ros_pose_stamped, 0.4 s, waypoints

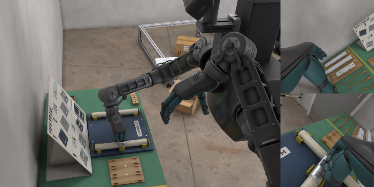R 425 -199 800, 0 -1 -100, -27 96 -1, 0, tips 18 34 106, 19 56 108, 6 43 74, -10 40 66. L 293 246 1296, 0 0 -100, -100 0 0, 96, tips 15 12 123, 21 -106 124, 4 -106 125, -13 -107 122. Base. Camera 544 908 1848, -15 -80 -58, -99 17 2
right_pose: {position: {x: 0.4254, y: -0.1986, z: 0.8000}, orientation: {x: -0.138, y: 0.990, z: -0.006, w: 0.002}}
right_gripper: {position: 0.0002}
right_thumb: {thumb_x: 0.0176, thumb_y: 0.0342, thumb_z: 0.1065}
right_index: {index_x: 0.0187, index_y: 0.0556, index_z: 0.1084}
right_middle: {middle_x: 0.0059, middle_y: 0.0432, middle_z: 0.0736}
right_ring: {ring_x: -0.0098, ring_y: 0.0402, ring_z: 0.0660}
left_pose: {position: {x: 0.2931, y: 0.2462, z: 1.2963}, orientation: {x: -0.707, y: 0.707, z: -0.002, w: 0.000}}
left_gripper: {position: 0.0960}
left_thumb: {thumb_x: 0.0151, thumb_y: 0.0120, thumb_z: 0.1231}
left_index: {index_x: 0.0211, index_y: -0.1057, index_z: 0.1242}
left_middle: {middle_x: 0.0040, middle_y: -0.1063, middle_z: 0.1253}
left_ring: {ring_x: -0.0125, ring_y: -0.1068, ring_z: 0.1216}
base: {forward: 0.0000, left: 0.0000, turn_left: 0.000}

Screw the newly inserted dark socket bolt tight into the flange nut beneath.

right_pose: {position: {x: 0.4264, y: -0.2008, z: 0.7986}, orientation: {x: 0.248, y: 0.969, z: -0.009, w: 0.002}}
right_gripper: {position: 0.0000}
right_thumb: {thumb_x: 0.0186, thumb_y: 0.0437, thumb_z: 0.1014}
right_index: {index_x: 0.0211, index_y: 0.0459, index_z: 0.1025}
right_middle: {middle_x: 0.0059, middle_y: 0.0433, middle_z: 0.0706}
right_ring: {ring_x: -0.0099, ring_y: 0.0402, ring_z: 0.0631}
left_pose: {position: {x: 0.2929, y: 0.2462, z: 1.2963}, orientation: {x: -0.707, y: 0.707, z: -0.002, w: 0.000}}
base: {forward: 0.0001, left: 0.0000, turn_left: 0.000}
